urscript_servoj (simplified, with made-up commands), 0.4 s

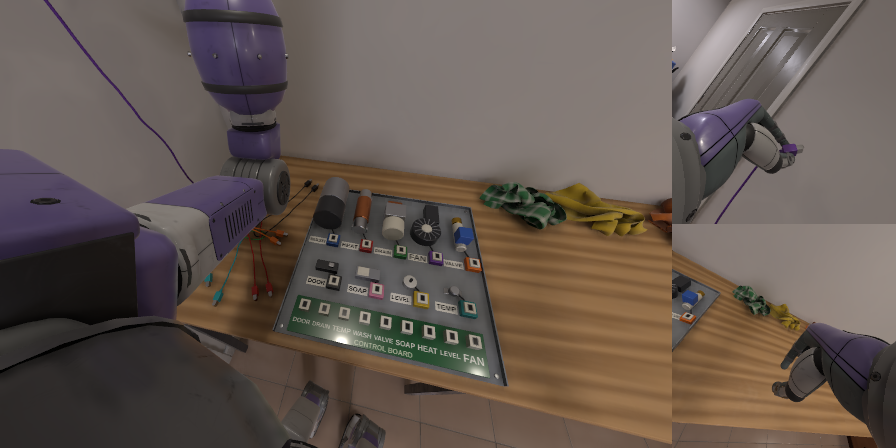R joints 12 56 39 112 64 -96 -1, 368 -477 1123, 0 0 -100, 100 0 0, 13, tips 15 27 124, 15 66 125, 6 44 74, -10 40 66. L joints 68 16 12 109 68 92 -95, 258 508 1432, -11 98 -15, 96 7 -28, 2, tips 16 -34 124, 16 -58 125, 7 -45 63, -11 -43 56. Torso joints 518. Base. Head 28 52. Camera 95 35 1406, 54 29 -79, 47 -88 0
right: servoj([0.2102, 0.9720, 0.6771, 1.9536, 1.1158, -1.6769, -0.0192])
right: rq_move(221)
right: set_thumb([0.015, 0.027, 0.124])
right: set_index([0.015, 0.066, 0.125])
right: set_middle([0.006, 0.044, 0.074])
right: set_ring([-0.010, 0.040, 0.066])
left: servoj([1.1847, 0.2829, 0.2015, 1.9052, 1.1843, 1.6051, -1.6537])
left: rq_move(248)
left: set_thumb([0.016, -0.034, 0.124])
left: set_index([0.016, -0.058, 0.125])
left: set_middle([0.007, -0.045, 0.063])
left: set_ring([-0.011, -0.043, 0.056])
set_torso([0.518])
set_base([0.000, 0.000, 0.0000])
set_head([0.4874, 0.9114])

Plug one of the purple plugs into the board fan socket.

right: rq_move(220)
right: set_index([0.015, 0.067, 0.125])
left: servoj([1.2424, 0.2891, 0.1901, 1.8780, 1.1802, 1.5851, -1.6760])
left: rq_move(254)
left: set_thumb([0.017, -0.044, 0.121])
left: set_index([0.017, -0.049, 0.122])
left: set_ring([-0.010, -0.043, 0.056])
set_base([0.000, 0.000, 0.0001])
